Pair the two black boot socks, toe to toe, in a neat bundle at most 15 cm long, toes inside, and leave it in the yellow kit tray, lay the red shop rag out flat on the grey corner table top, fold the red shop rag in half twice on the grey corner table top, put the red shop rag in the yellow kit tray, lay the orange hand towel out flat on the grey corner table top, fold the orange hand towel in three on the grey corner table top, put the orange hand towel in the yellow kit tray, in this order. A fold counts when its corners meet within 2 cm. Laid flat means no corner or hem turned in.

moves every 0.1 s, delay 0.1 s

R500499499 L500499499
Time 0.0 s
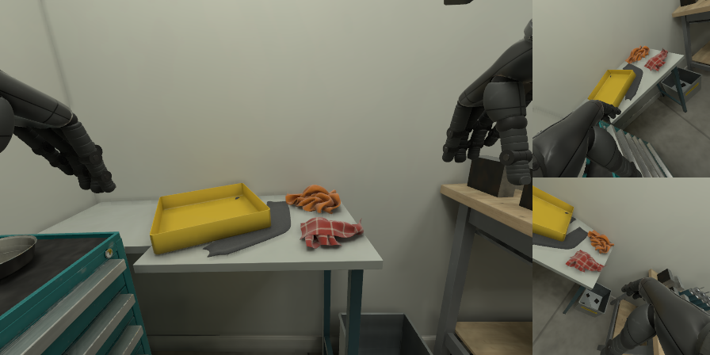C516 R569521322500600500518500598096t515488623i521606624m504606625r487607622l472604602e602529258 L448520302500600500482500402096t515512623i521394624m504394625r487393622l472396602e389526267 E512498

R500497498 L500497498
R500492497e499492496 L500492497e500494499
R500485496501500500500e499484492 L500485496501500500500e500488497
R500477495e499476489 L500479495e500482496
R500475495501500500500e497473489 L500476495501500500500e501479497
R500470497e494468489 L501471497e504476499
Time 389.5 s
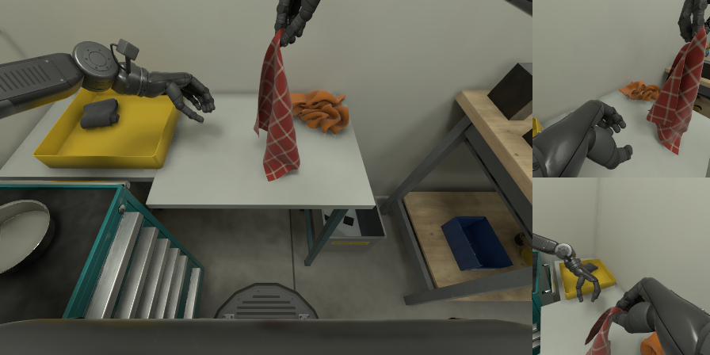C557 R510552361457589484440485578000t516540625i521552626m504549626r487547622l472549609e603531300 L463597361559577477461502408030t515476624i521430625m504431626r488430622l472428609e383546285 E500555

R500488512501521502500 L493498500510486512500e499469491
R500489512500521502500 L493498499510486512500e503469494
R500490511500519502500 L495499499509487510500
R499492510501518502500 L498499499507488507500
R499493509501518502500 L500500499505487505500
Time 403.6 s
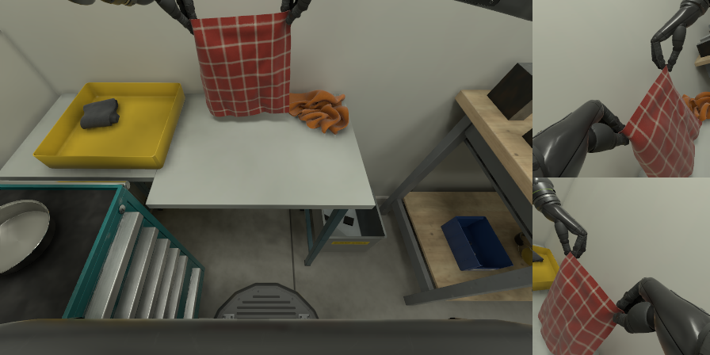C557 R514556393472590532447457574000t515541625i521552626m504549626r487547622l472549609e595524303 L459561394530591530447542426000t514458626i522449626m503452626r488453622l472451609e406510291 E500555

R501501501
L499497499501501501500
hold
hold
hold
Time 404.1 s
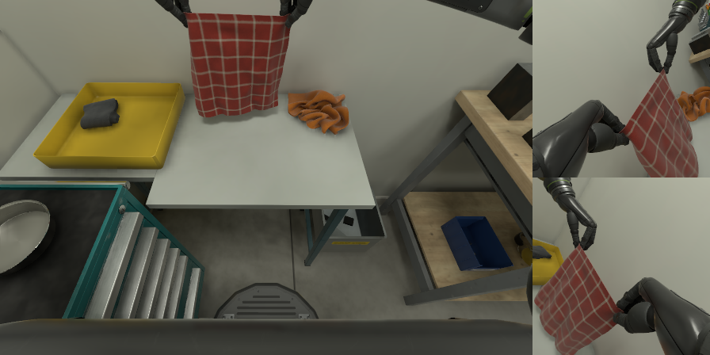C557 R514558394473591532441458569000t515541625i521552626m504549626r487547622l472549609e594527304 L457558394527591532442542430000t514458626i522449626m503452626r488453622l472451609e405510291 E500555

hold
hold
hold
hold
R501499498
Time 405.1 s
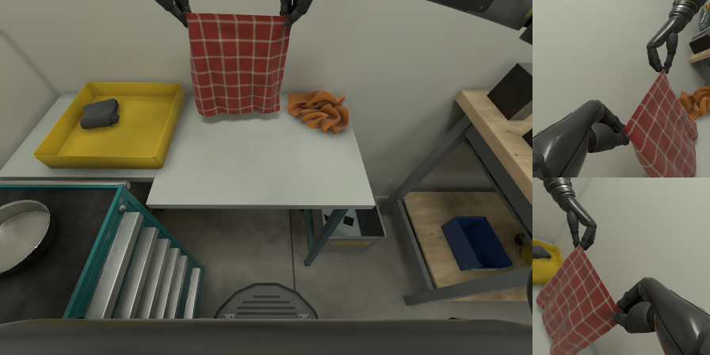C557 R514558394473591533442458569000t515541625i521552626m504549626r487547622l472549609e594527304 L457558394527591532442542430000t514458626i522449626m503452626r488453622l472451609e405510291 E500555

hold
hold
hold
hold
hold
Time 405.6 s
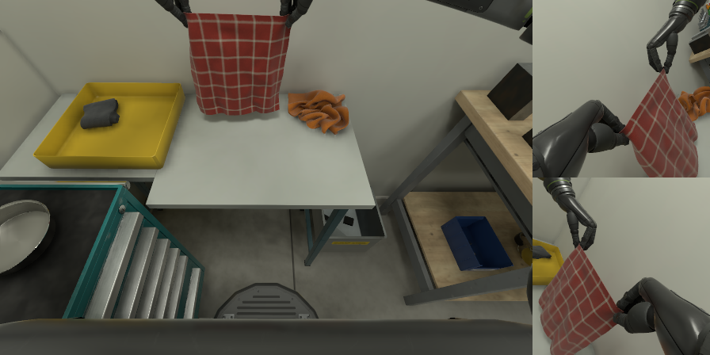C557 R514558394473591533442458569000t515541625i521552626m504549626r487547622l472549609e594527304 L457558394527591532442542430000t514458626i522449626m503452626r488453622l472451609e405510291 E500555

hold
hold
hold
hold
hold
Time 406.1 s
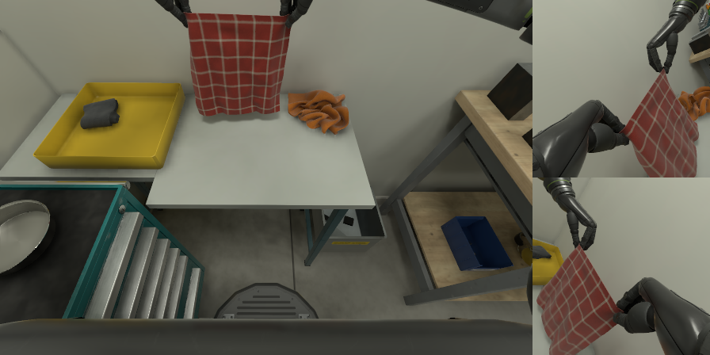C557 R514558394473591533442458569000t515541625i521552626m504549626r487547622l472549609e594527304 L457558394527591532442542430000t514458626i522449626m503452626r488453622l472451609e405510291 E500555

hold
hold
hold
hold
hold
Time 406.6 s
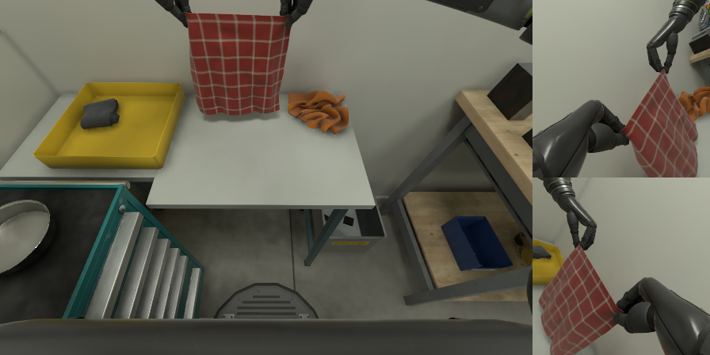C557 R514558394473591533442458569000t515541625i521552626m504549626r487547622l472549609e594527304 L457558394527591532442542430000t514458626i522449626m503452626r488453622l472451609e405510291 E500555

hold
hold
hold
hold
R500503498 L501503498
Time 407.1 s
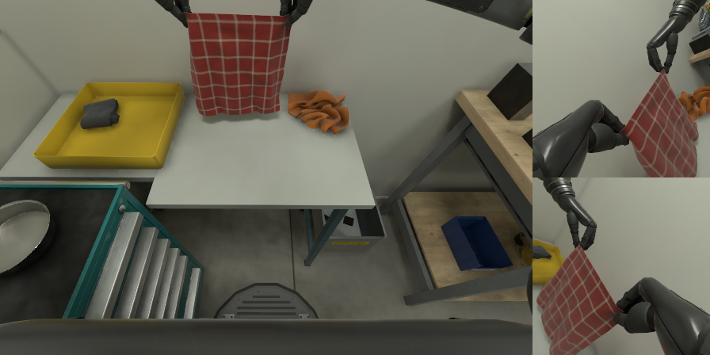C557 R514558394473591533442458569000t515541625i521552626m504549626r487547622l472549609e594527304 L457558394527591532442542430000t514458626i522449626m503452626r488453622l472451609e405510291 E500555

R500508497 L501508496
R500516493 L501516493e490512500
R500521489 L501520489e485515499
R499524482 L500524482e481515495
R499523475 L501523476
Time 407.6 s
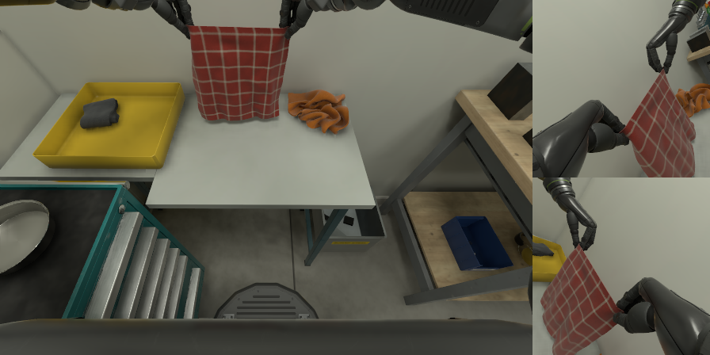C557 R514565391473591532442458569000t515541625i521552626m504549626r487547622l472549609e596528303 L457565391527591532442541430000t514458626i522449626m503452626r488453622l472451609e402513290 E500555

R500524469 L501524469
R501526466 L501524466
R501531464 L500529464
R500535463 L500534464
R500537464 L500538464
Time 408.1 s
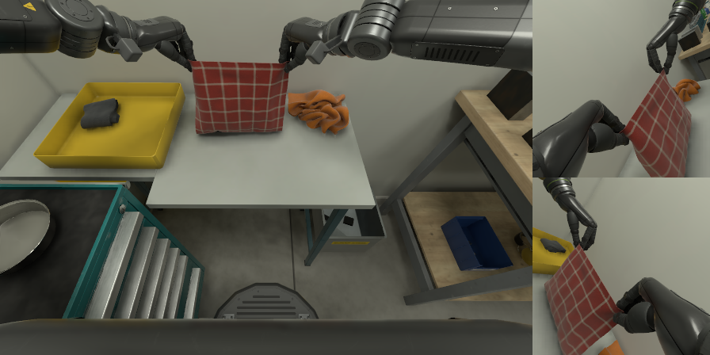C557 R514578377473590533442457569000t515541625i521552626m504549626r487547622l472549609e603530300 L457578377527591532442542430000t514458626i522449626m503452626r488453622l472451609e393516284 E500555

R500538463 L500539463
R500539463e516536493 L500539462
R500539462e513535493 L500539462
R500540462 L500540462
R500540462 L500540463
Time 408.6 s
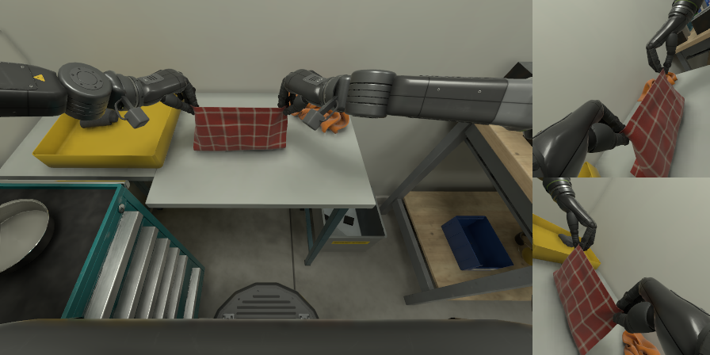C557 R514598358473591533442458569000t515541625i521552626m504549626r487547622l472549609e613550296 L457598358527591532442542430000t514458626i522449626m503452626r488453622l472451609e382526278 E500555

R500540463 L500540463
R500540463 L500540462e481538486
R500539463 L500538463e480543482
R500536464e503520492 L500536464e482546479
R500532466e504528488 L500532466e486541478
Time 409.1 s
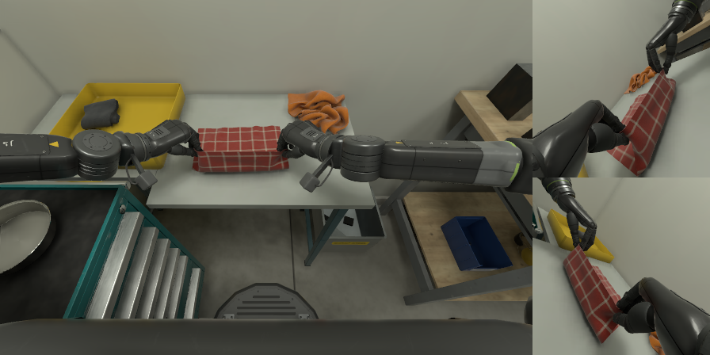C557 R514616343473591533442457569000t515541625i521552626m504549626r487547622l472549609e616565292 L457617343527591532442542430000t514458626i522449626m503452626r488453622l472451609e376541273 E500555

R500526469 L500526469
R501521473 L500519473
R501516477 L500515477
R501511483 L500511483
R500507488 L501507488
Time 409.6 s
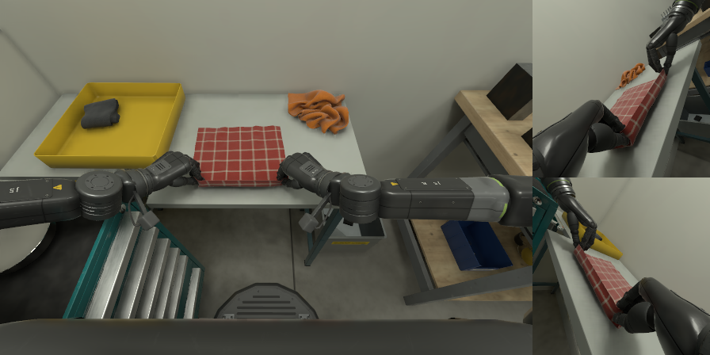C557 R513627330473590533442457569000t515541625i521552626m504549626r487547622l472549609e618576287 L457628330527591532442542430000t514458626i522449626m503452626r488453622l472451609e371555264 E500555

R500504494 L501503494
hold
hold
R501499500
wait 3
R500500500 L500500500
hold
hold
L500500500
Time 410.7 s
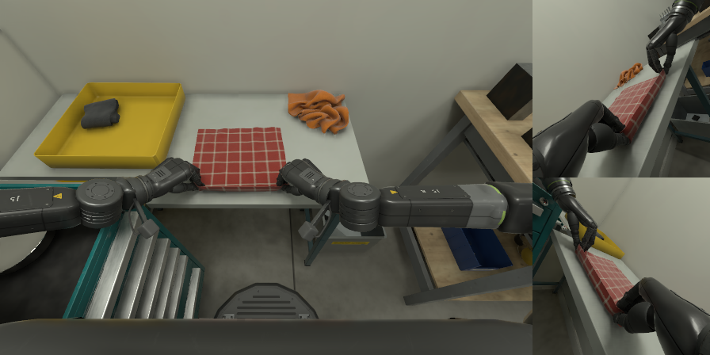C557 R513629328473591533442458569000t515541625i521552626m504549626r487547622l472549609e618578285 L457629328527591532442542430000t514458626i522449626m503452626r488453622l472451609e370557263 E500555

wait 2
Rt501514495i499493497m500496498r500502500l500502500 Lt502482494i498509497m501503498r500498500l500499500
Rt500502497i499502499m500506499r499511501l499510501 Lt502496498i499496501m501494500r499490501l499493501
Rt500489499i500513500m500513500r500515500l499516501 Lt501511499i499488500m500485499r500485500l499483501
Rt500484500i500515500m500515500r500516500l500517500 Lt502515499i499488499m501482499r500484500l500479500
Rt500484501i500514500m500512500r501509499l501510499 Lt501518498i499485498m501485499r501490499l501485499
Rt500492501i500507500m500509500r500508500l501506499 Lt500511499i500490499m501492500r500492500l501494499
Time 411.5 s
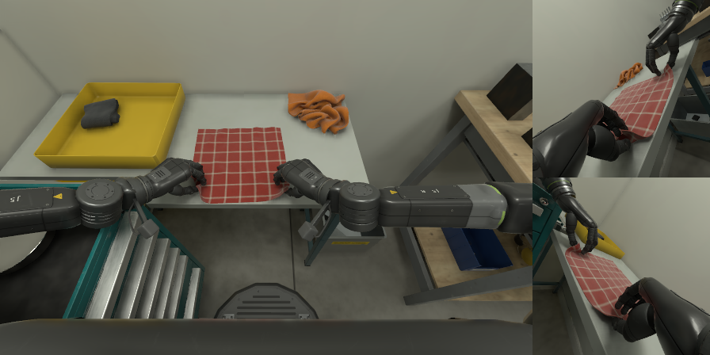C557 R513629328473591533442458569021t515529624i521566626m504564626r487564622l472567610e618578285 L457629328527591532442542430018t516469624i521436625m504434625r488436622l472430610e370557263 E500555

R501500500t500495500i500502500m500505500r500505500l501504500 Lt500509500i500495500m500498500
Rt500495500 Lt500507501
Rl500502500 Lt499507501
Rt499495501 Lt499507501
Rt499495501 Lt499507501
Rt499494501 Lt499508501
Lt499508502
hold
Rt499494501
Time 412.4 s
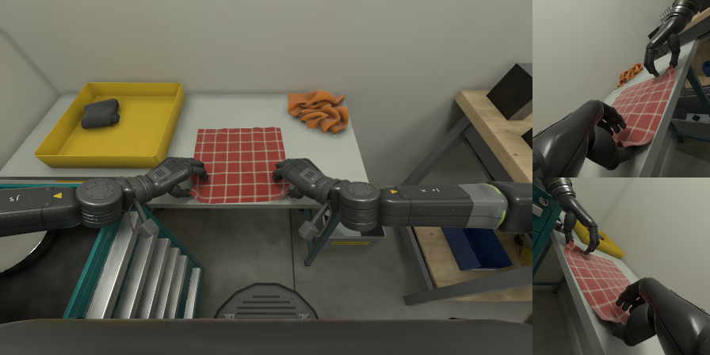C557 R513629328473591533442458569027t515527624i521569626m504568626r487569622l472571609e618578285 L457629328527591532442542430027t515474623i521431625m504432625r488431622l472429609e370557263 E500555

hold
Rt499493502
Lt500508502
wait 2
Lt499509501
hold
R502502499498499499500t499492501 L499502499499501502500
R503502498496498497500 L498502497497502503500
R506501496493496494500t499492500 L496502495493504506500t499510501
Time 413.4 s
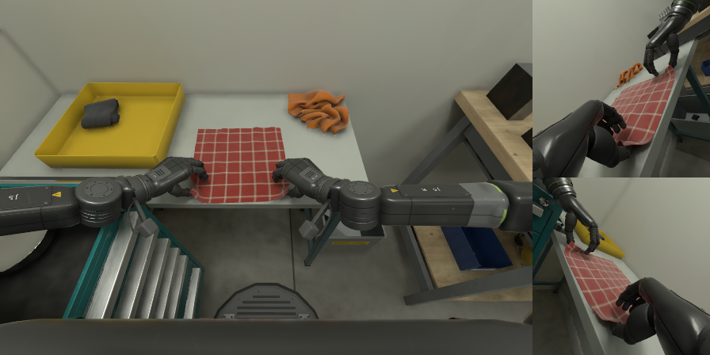C557 R514628328473591531441459569027t515526625i521569626m504569626r487569622l472571609e618578286 L457629328526591531441541431027t515474624i521431625m504432625r488431622l472429609e370556263 E500555

R508501493491495491500 L493502493490505508500e503477509
R510502490490495491500t499492500e500483506 L490502491490505509500e504474507
R511501488492495493500e503477504 L488501489492504508500e501479500
R513498487 L487499487496503504500e496489488
R514494487500499500500t500495501 L487495486500502501500e490502474
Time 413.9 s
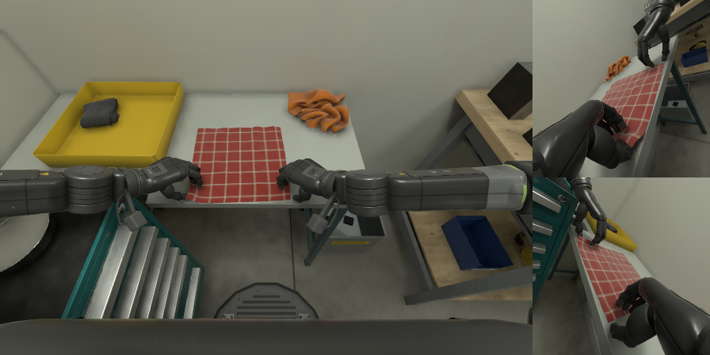C557 R518629323483597517432475569031t514522624i521568626m504569626r487569622l472571609e619569288 L452629323517597517432524431031t515478625i521431625m504432625r488431622l472429609e371546265 E500555

R511487489503500503500t501502500 L489488488503501497500t500503500e487510464
R508481492505500505500t501506500 L493481492506500495500t500499500e488512463
R504480495506500505500 L497480496506500494500t501494499e492509470
R502485497505500504500 L498485498504500495500t501493499e495507479
R501492500t500502500 L499491499
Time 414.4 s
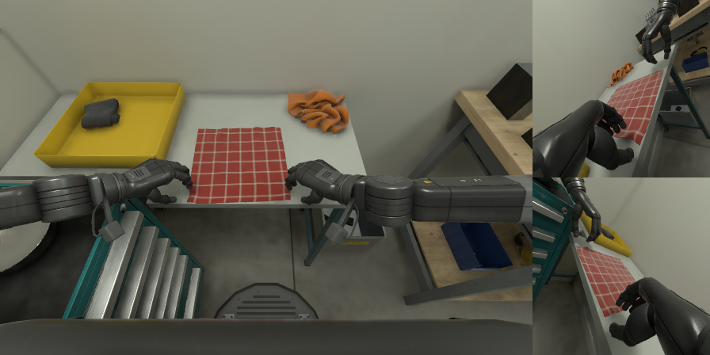C557 R522622319477595523433468567030t515524625i521568626m504569626r487569622l472571609e625565282 L449623320523595523433532433032t515479625i521431625m504432625r488431622l472429609e367549252 E500555

R501497501 L500496500501500499500
R501499501500500501500
Lt500499500
hold
hold
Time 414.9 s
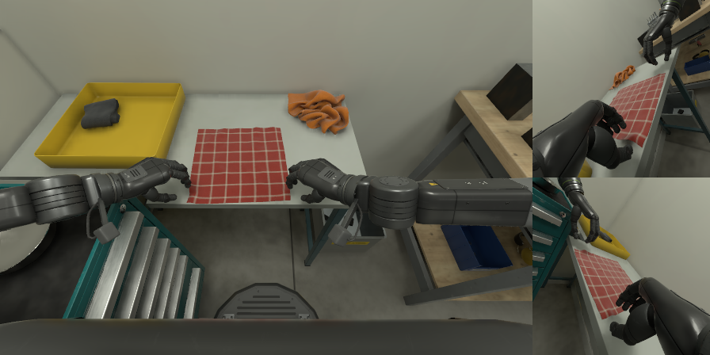C557 R522621319476594525434465566028t515525625i521568626m504569626r487569622l472571609e626565280 L449621320524594524434534434029t515475624i521431625m504432625r488431622l472429609e366550248 E500555

R499502500500501500500t500495500i500505500m500505500r500505500l500505500 L502501500500498500500t500506500i500494500m500493500r500493500l501493500
R497503500500504500500t500490500i500510500m500510500r500510500l500510500 L503503500500496500500t500512500i500488500m500488500r500489500l501488500
R494506501501508501500t500485500i500515500m500515500r500512500l500515500 L504506499500492500500t500512500i500488500m500488500r500489500l500488500
R491507501502511501500t500487500i500513500m500513500r500512500l501511500 L505507499501489500500r500493500
R490509500502513501500r500509500 L507508499502486499500
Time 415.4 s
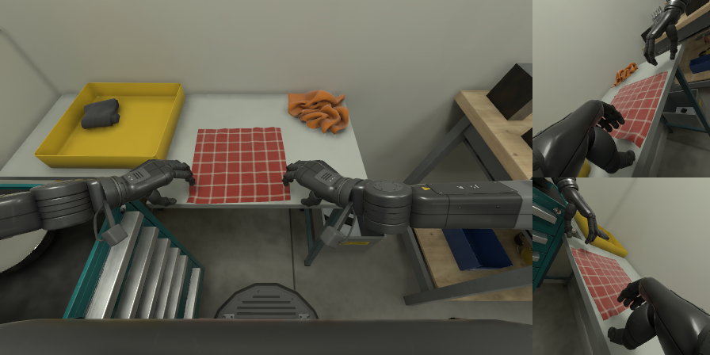C557 R520623320477594527438465570052t515514625i521581626m504581626r487580622l472584610e625568281 L449623319522594526438534429051t515486624i521420625m504420625r487420622l472417609e366553248 E500555

R489509500502514501500l500503500 L509508500503486498500
R489510501502515501500 L509508500503485498500
R489510501502515501500 L509508500502485499500
R489509501502514501500e473527514 L509508500502486499500
R490508500502513501500l500501500e474524512 L508508500502487499500
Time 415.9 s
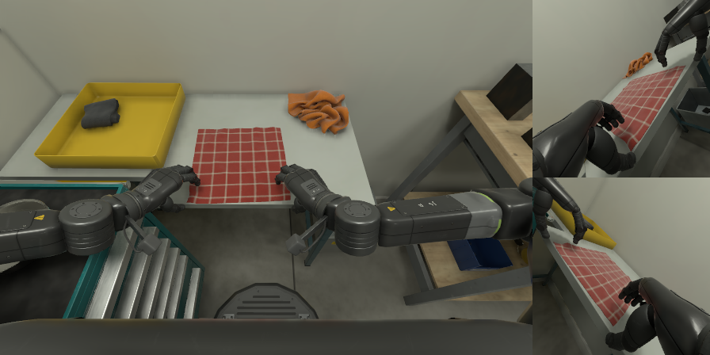C557 R515627320482592534457462582063t515508625i521586626m504586626r487587622l472589609e615582287 L453627320517592534457538418054t515488624i521418625m504419625r487418622l472416609e368558254 E500555

R492506500502510501500e479519509 L507506500502490499500
R495505500501507501500 L505504499501493499500
R498502500501504500500
hold
L501499500
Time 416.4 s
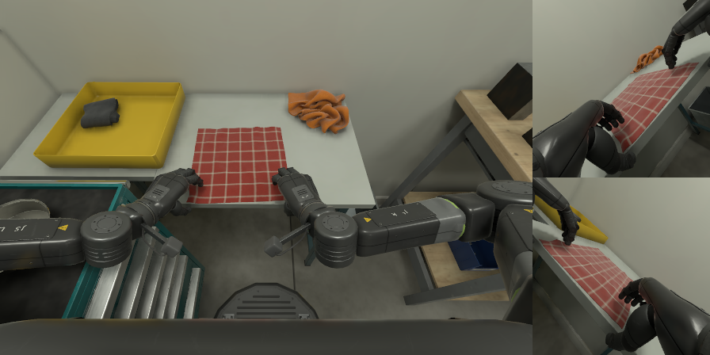C557 R512629320486591538469459586063t515508625i521586626m504586626r487587622l472589609e606590290 L455629319514591538469541414054t515488624i521418625m504419625r487418622l472416609e370563261 E500555

hold
hold
R501503501 L501502500
R501506501 L501505500
R501510500 L500510500
R501511499 L500512500
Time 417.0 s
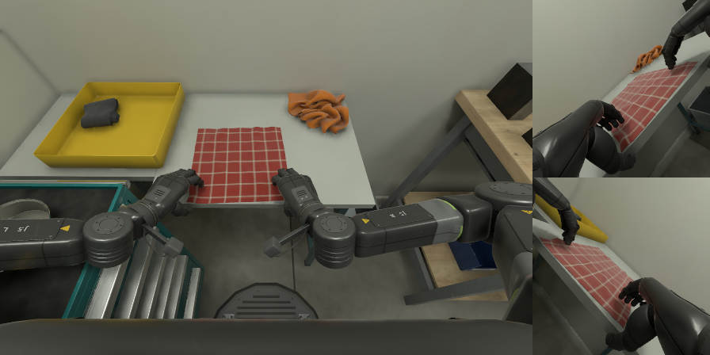C557 R512631320486591539468459586063t515508625i521586626m504586626r487587622l472589609e606590290 L455630319514591538468541414054t515488624i521418625m504419625r487418622l472416609e371564262 E500555

R500511499 L501511500
R500509500 L501508500
hold
hold
Lm500501501
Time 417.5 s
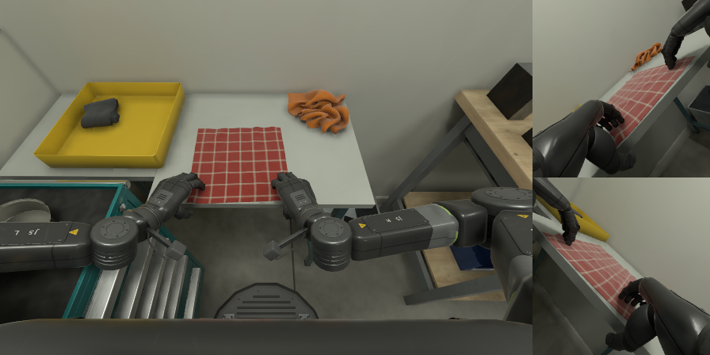C557 R512635320486591539468459585064t515508625i521586626m504587625r487587622l472589609e606592289 L455634320514591538468541414055t515488624i521418625m504418625r487418622l472416609e371566263 E500555

hold
Li500501500
Rt500503500i500496500m500495500r500495500l500497500 Lt500495500i500505500m500505500r500505500l500504500
R501500499l500497500 L501501499
R500499499t500503500i500496500r500495500l500498499 L501500499t500495500i500505500r500505500l500504500
R500499498499500500500t500503500i500496500m500495500r500495500 L502500498t500496500i500505500m500505500r500506500l500504500
R499499498t500503500i500495500m500495500r500495500 L502500498t500496500i500505500m500505500r500506500l500504500
R499499497t500504500m500495500r500495500l500497499 L502500497t500496500i500505500m500505500r500506500l500504500
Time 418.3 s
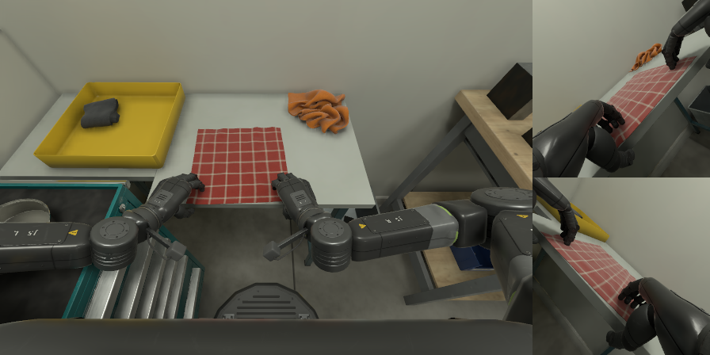C557 R512634320486591539468459585057t515511625i521583626m504584626r487581622l473584610e606593289 L455634319514591539469541415046t515483624i521422625m504420625r487424622l472421609e371566263 E500555

R499499497i500495500m500494500r500495500l500494500 L502500497t500496500i500505500m500505500r500506500l500504500
R500499497t500504500i500495500r500494500l500494500 L502500497t500496500i500505500m500505500r500506500l500505500
R500499498t500504500i500495500m500494500r500494500l500494500 L502499498t500496500i500506500m500505500r500506499l500505500
R499499498t500504500i500494500m500494500r500494500l500494500 L501499498t500496500i500506500m500505500r500506499l501505500
R499499498t500505500i500494500m500494500r500494500l500494500 L501498498t499496500i500506500m500505500r500506500l501505500
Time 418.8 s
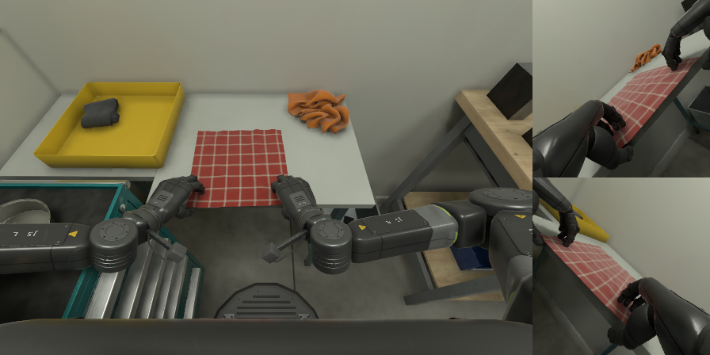C557 R512634319486591539468459585046t515516625i521576626m504578626r487572622l472578609e605593289 L456633318514591539468541415035t516477624i521428626m504426625r487434622l472428609e371566263 E500555

R499499497t500505500i500494500m500494500r500494500l500494500 L500497497t499496500i500506500m500505500r500505500l500505500
R500499497t500505500i500493500m500494500r500494500l500494500 L500496497t500495500i500507500m500505500r500505500l500505500
R500498497t500505499i500493499m500494499r500494500l500495500e499497502 L499495497t500495500i500507500m500505500r500506500l500506500
R501497498t500506499i500493499m500493499r500494500l500495500e500496502 L499494498t500495500i500507500m500505500r500505500l500506500
R501496498t500505500i500493500m500494500r500494500l500495500e500497502 L499494498t500495500i500507500m500505500r500505500l500506500
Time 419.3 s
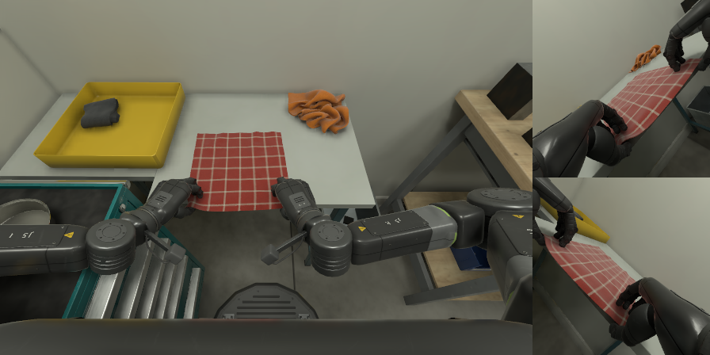C557 R511633318486591539469459586031t515523625i521568626m504571626r487563622l472569609e605593289 L456632317514591538468541414020t515470625i521437626m504433625r487442622l472436610e371565262 E500555

R502495498i500495500m500495500r500494500l500495500 L500495498t500495500i500507499m500505500r500506500l500506500
R502494498t500503500i500495500m500495500r500494500l500495500 L500495498t500495500i500507499m500505500r500505500l500506500
R502494498t500505500i500494500m500494500r500494499l500496500 L500494498t500495500i500507500m500505500r500506500l500506500
R502494498t500505500i500495500m500495500r500494499l500495500 L500495498t500495500m500505500l500506500
R502495497t499505500i500494500m500495500r500494500l500495500 L500496498t500495500i500505499m500506500l501505500
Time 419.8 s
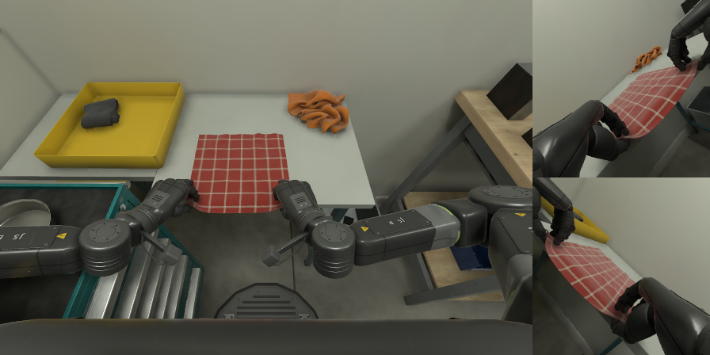C557 R512631317486591538468459586016t516530624i521559626m504562625r487553622l472561609e605592290 L455630316514591538468541414004t515463625i521447626m504441626r487450622l472446610e370564260 E500555

R501495497t499505500i500494500m500494500l500495500 Lt500494500i500505499m500506500
R501496498t500505500i500494500m500494500r500497500l501495500 Lt500492499m500506499
R501496499t500505500i500493499m500494500l501495500 Lt500492499m500506499
Rt500506500m500494500l500495500 Lt500494498m501502499
Rt500506500m500494500l500496500 Lt501483494i498509496m501504498
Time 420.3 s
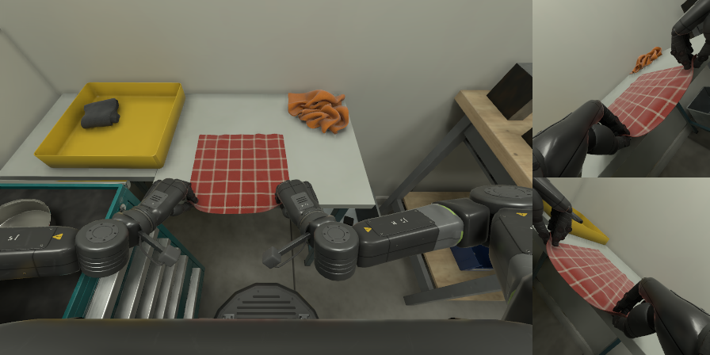C557 R512629316486591538468459586001t515537625i521552626m504553626r487547622l473553609e605592290 L455629316514591538468541414000t515461626i522449626m503449626r487453622l473451610e370564259 E500555

Rt500508499i499495498l500497500 Lt503473489i498515494m501506497
Rt501509497i499494498m501497498 Lt504465485i497518492m501509496
Rt503521492i498488495m501494496 Lt504466485
Rt504530487i498483493m501491495 Li494514493
Rt505533485i497481492m501491495 Li495515493
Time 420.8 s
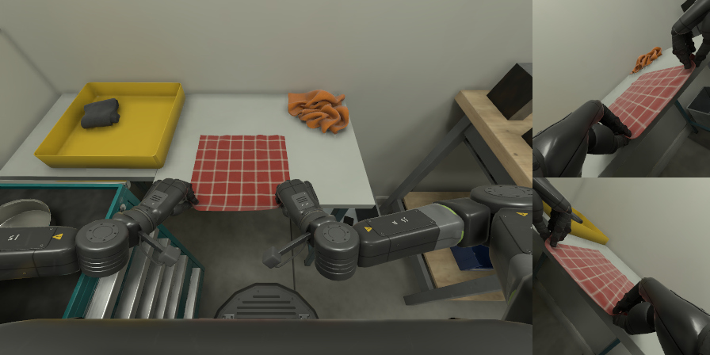C557 R512629316486591538468459586000t514538625i521551626m504549626r487547622l472549609e605592290 L455629316514591538468541414000t513458625i523452625m505449626r487453622l473451610e370564259 E500555

Rt505532485 Li496517492
hold
Rt505532485 Li496517492
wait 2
R501497503499500500500 L500496503499499501500
R501492507498500500500 L500492508
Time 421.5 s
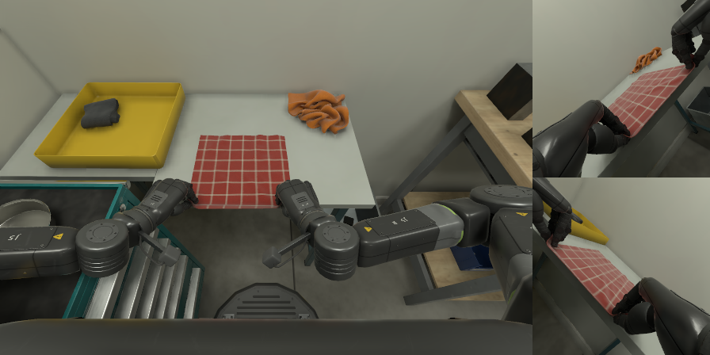C557 R512629316486591538468459586000t513540625i523548625m504549626r487547622l472549609e605592290 L455629316514591538468541414000t513457625i522451625m505449626r487453622l473451610e370564259 E500555

R501484517496500499500 L500483518497500502500
R500475526494500498500m501491495e499474517 L500475527494500502500
R500468535492500496500e497464523 L500466536491500503500
R499464541489500496500e496459524 L499462542489500504500
R499466546487500495500e494459522 L500464548487500505500
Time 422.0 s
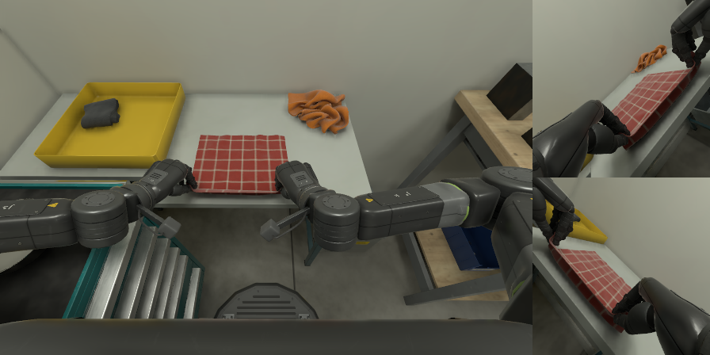C557 R512621324488594532468466588000t514540625i523548625m504549626r487547622l472549609e605583295 L455621325511594531468533411000t513457625i522450625m505449626r487453622l473451610e370558263 E500555

R499471551486500495500 L500471552486500505500
R500482554486500495500e493479512 L501482555486500505500e524469541
R500494557486500496500e483480516 L500495558486500505500e529474545
R500508555487500496500e479487516 L500509556487500506500e533482544
R500519551488500495500e475493516 L500522552488500506500e536493543
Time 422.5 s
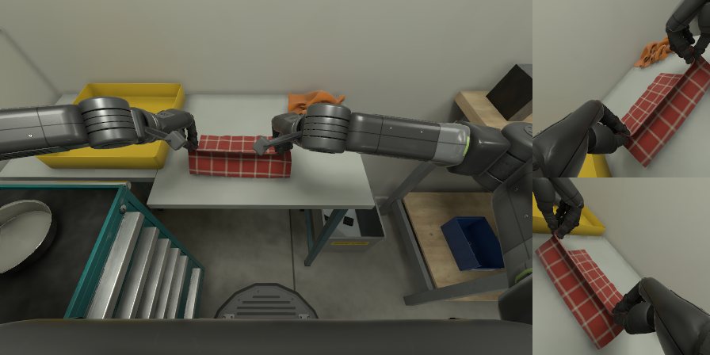C557 R511611347496599510466489593000t514540625i523548625m504550626r487547622l472549609e600570304 L454610348504599510466511407000t513457625i522450626m505449626r487453622l473451610e379545280 E500555

R500526543489500496500e475502512 L500527544489500505500
R500529534491500497500 L500531535491500504500
R501529525494500498500 L499531525494499503500
R501525518497500498500 L499528518
R502519511 L499522511499500501500
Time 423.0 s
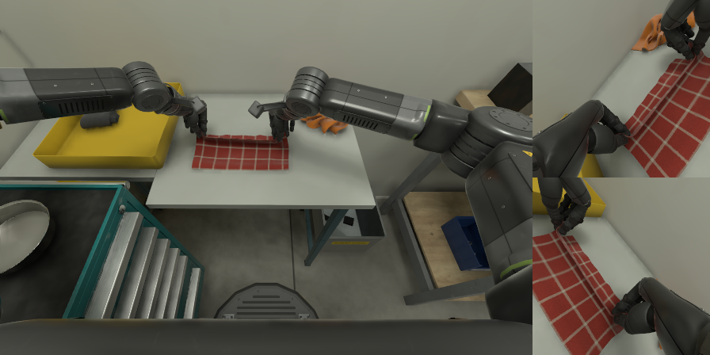C557 R510622365502600492466508594000t514541625i523548625m504550626r487547622l472549609e589569308 L454621367498600493466492406000t513457625i522450626m505448626r487453622l473451610e394544295 E500555

R502513506 L499515506
R502507503 L499509503
hold
hold
L499502498
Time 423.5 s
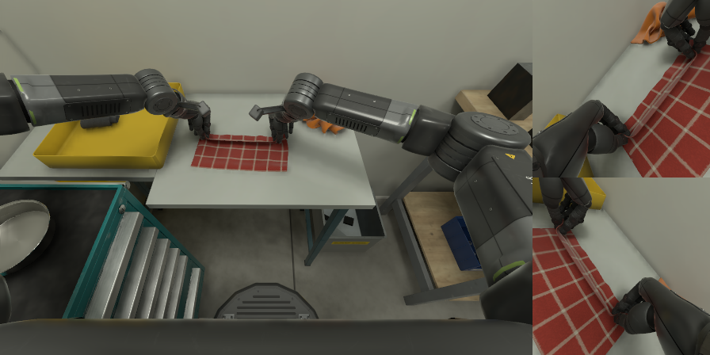C557 R511628369503600492466509594000t514541625i523548625m504550626r487547622l472549609e586572309 L454628371497600492465491407000t513457625i522450626m505448626r487453622l473451610e397548299 E500555

hold
Rt505529486i496485493l500501500 Lt505471486m499509495l499500500
Rt503518492i498494497m500498497r500506501l499506501 Lt504483492i498508496m499502496r500494500l499495500
Rt502498498i498508500m500510499r499517502l498514501 Lt503504499i499492501m499490500r499483502l498487501
R501500499t501485500i499514500m500520501r499517500l500519500 Lt503517500i500484500m501484500r500483500l500480500
Rt501482500i499513499m501516500r501512499 Lt503520500i499484500m501485500l500485500
